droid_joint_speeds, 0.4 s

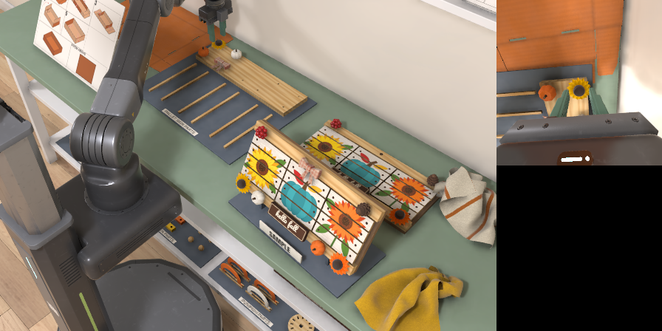R joints -30 78 23 -1 78 123, 747 323 69, 1 -1 -100, 100 -5 1, 38. Torso joints 494. Base. Camera -407 -930 1229, 49 48 -73, 68 -73 -2

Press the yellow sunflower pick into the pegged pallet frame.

[0.00, -0.01, 0.02, 0.00, -0.01, 0.00, 0.66, 0.000, 0.000, 0.000, 0.000]
